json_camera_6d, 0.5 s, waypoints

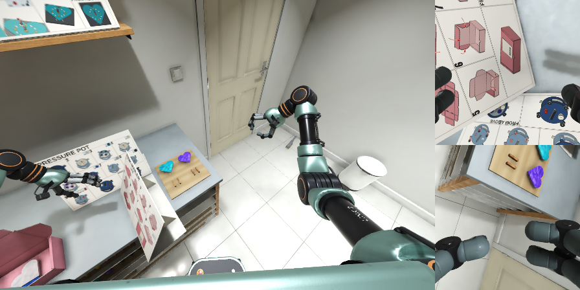R 172 -63 681, -60 46 65, -71 -69 -17, 28, tips 0 -23 130, 12 22 131, -12 23 131. L -548 182 603, 37 54 76, -87 48 8, 99, tips 0 59 145, 12 -58 147, -12 -57 147. Base. Head -3 48. Camera 1620, 0 -67 -75
{"right": {"position": [0.172, -0.063, 0.681], "rotation": [-0.373, 0.561, -0.739, -0.705, -0.689, -0.167], "gripper": 0.028, "thumb": [0.000, -0.023, 0.130], "index": [0.012, 0.022, 0.131], "middle": [-0.012, 0.023, 0.131]}, "left": {"position": [-0.548, 0.182, 0.603], "rotation": [0.323, 0.690, -0.648, -0.872, 0.482, 0.078], "gripper": 0.099, "thumb": [0.000, 0.059, 0.145], "index": [0.012, -0.058, 0.147], "middle": [-0.012, -0.057, 0.147]}, "base": [0.000, 0.000, 0.000], "head": [-0.051, 0.839]}

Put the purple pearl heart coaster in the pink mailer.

{"right": {"position": [0.172, -0.062, 0.677], "rotation": [-0.373, 0.563, -0.738, -0.705, -0.688, -0.168], "gripper": 0.028, "thumb": [0.000, -0.023, 0.130], "index": [0.012, 0.022, 0.131], "middle": [-0.012, 0.023, 0.131]}, "left": {"position": [-0.548, 0.185, 0.599], "rotation": [0.323, 0.691, -0.646, -0.872, 0.482, 0.080], "gripper": 0.100, "thumb": [0.000, 0.059, 0.145], "index": [0.012, -0.058, 0.147], "middle": [-0.012, -0.058, 0.147]}, "base": [0.045, -0.019, 0.064], "head": [-0.050, 0.839]}
